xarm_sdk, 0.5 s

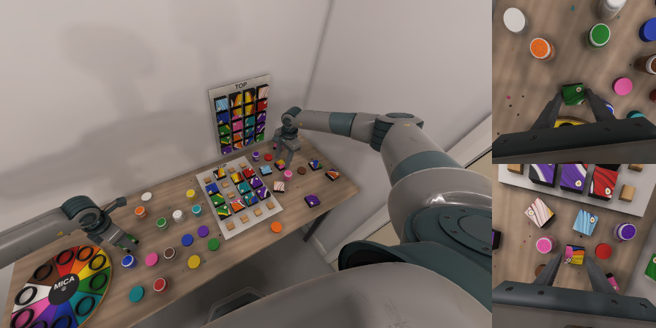R 633 -441 866, 1 1 -100, 99 17 1, 60. L 517 293 843, 0 0 -100, -79 -62 0, 62. Base. Camera 127 -30 1586, 59 -25 -77, -39 -92 0
right.set_servo_cartesian([632.7, -440.6, 865.8, 179.6, -0.3, 99.9])
right.set_gripper_position(400)
left.set_servo_cartesian([517.3, 293.5, 842.8, 179.9, -0.2, -51.9])
left.set_gripper_position(413)
base.move(0.0, 0.0, 0.0)

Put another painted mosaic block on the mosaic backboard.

right.set_servo_cartesian([632.6, -440.4, 865.9, 179.6, -0.3, 99.9])
left.set_servo_cartesian([517.8, 293.6, 866.5, 180.0, -1.9, -37.8])
base.move(0.0, -0.1, 0.0)
